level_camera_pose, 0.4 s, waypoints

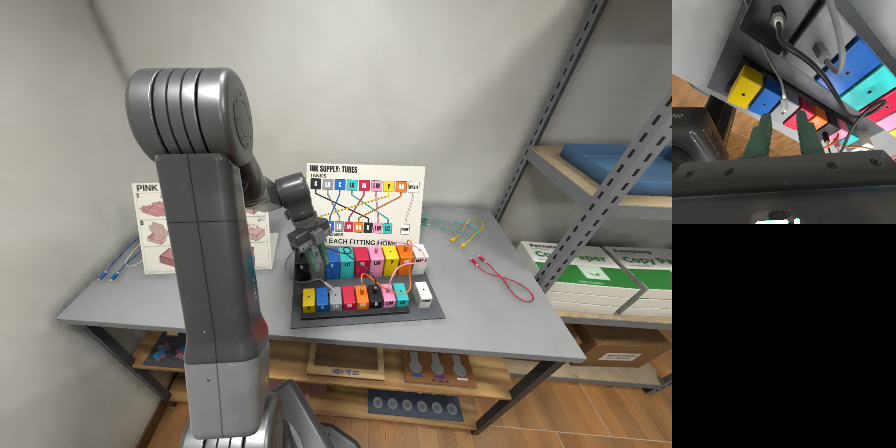R -44 548 507, 26 93 -25, 70 -1 71, 28. Base. Head -38 39. Camera 681, 0 62 78, 100 0 0
R489637377526593475570499571028 B500500500 E500500

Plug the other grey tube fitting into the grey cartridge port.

R494653372525593472573501568028
